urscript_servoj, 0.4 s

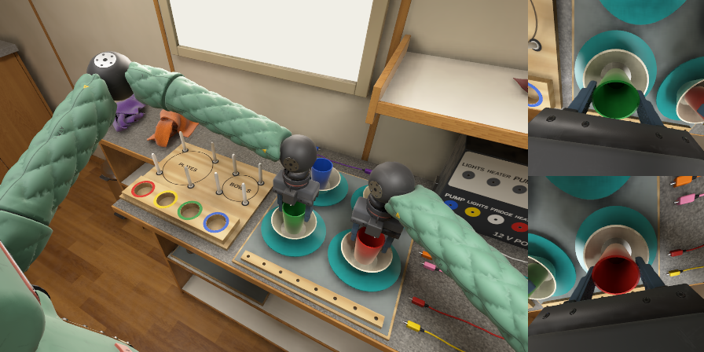R joints 91 66 -84 122 -86 96 -124, 644 -334 107, 0 0 -100, 0 -100 0, 67. L joints 110 17 -105 108 -75 76 -93, 644 -127 106, 0 0 -100, -1 -100 0, 67. Torso joints 509. Base. Camera 137 -334 765, 62 37 -69, 49 -87 -3
servoj([1.5906, 1.1492, -1.4620, 2.1209, -1.5050, 1.6730, -2.1681]) # right
rq_move(100) # right
servoj([1.9196, 0.2894, -1.8290, 1.8839, -1.3068, 1.3217, -1.6265]) # left
rq_move(100) # left
set_torso([0.509])
set_base([0.000, 0.000, 0.0000])

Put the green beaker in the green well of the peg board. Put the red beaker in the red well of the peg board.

servoj([1.6788, 1.0718, -1.4376, 2.1382, -1.4111, 1.7336, -2.0614]) # right
rq_move(108) # right
servoj([1.9727, 0.3636, -1.7934, 1.9344, -1.2549, 1.3687, -1.6479]) # left
rq_move(108) # left
set_base([0.000, 0.000, 0.0007])
